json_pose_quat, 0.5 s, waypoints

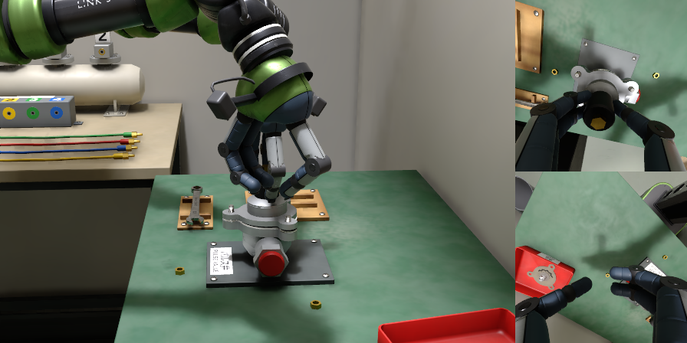R 428 -311 191, 0 0 -100, -70 71 0, 22, tips 0 -20 129, 12 19 131, -12 19 131. L 438 -96 124, -1 1 -100, 17 -99 -1, 26, tips 0 22 145, 12 -21 146, -12 -21 146. Base. Camera 366 -1021 457, 6 95 -32, 100 -6 0
{"right": {"position": [0.428, -0.311, 0.191], "rotation": [0.002, -0.381, 0.925, 0.001], "gripper": 0.022, "thumb": [0.000, -0.020, 0.129], "index": [0.012, 0.019, 0.131], "middle": [-0.012, 0.019, 0.131]}, "left": {"position": [0.438, -0.096, 0.124], "rotation": [0.007, -0.996, -0.086, 0.003], "gripper": 0.026, "thumb": [0.000, 0.022, 0.145], "index": [0.012, -0.021, 0.146], "middle": [-0.012, -0.021, 0.146]}, "base": [0.000, 0.000, 0.000]}

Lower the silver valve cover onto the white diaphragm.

{"right": {"position": [0.428, -0.310, 0.192]}, "left": {"position": [0.437, -0.096, 0.122], "gripper": 0.014, "thumb": [0.000, 0.023, 0.145], "index": [0.012, -0.022, 0.146], "middle": [-0.012, -0.022, 0.146]}}
